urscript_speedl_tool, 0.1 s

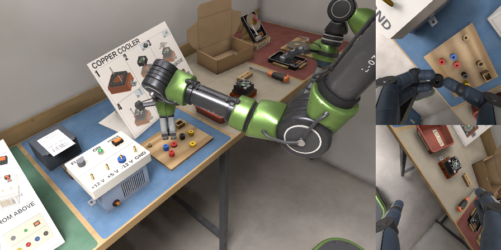R 342 531 913, -44 81 39, -21 -51 83, 126, tips 0 -75 146, 12 74 147, -12 74 147. L -95 588 695, 0 100 -3, -8 3 100, 14, tips 0 16 129, 12 -14 130, -12 -16 131. Base. Camera 703, -4 63 78, 100 7 0

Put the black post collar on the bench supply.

speedl(in_tool([0.000, 0.000, 0.000, 0.00, 0.00, 0.00]), a=5) # right
rq_move(0) # right
set_thumb([0.000, 0.000, 0.000]) # right
set_index([0.000, 0.000, 0.000]) # right
set_middle([0.000, 0.000, 0.000]) # right
speedl(in_tool([0.155, -0.115, -0.057, 0.02, 0.07, -0.01]), a=5) # left
rq_move(255) # left
set_thumb([0.000, 0.000, 0.000]) # left
set_index([0.000, 0.000, 0.000]) # left
set_middle([0.000, 0.000, 0.000]) # left
set_base([0.000, 0.000, 0.00])
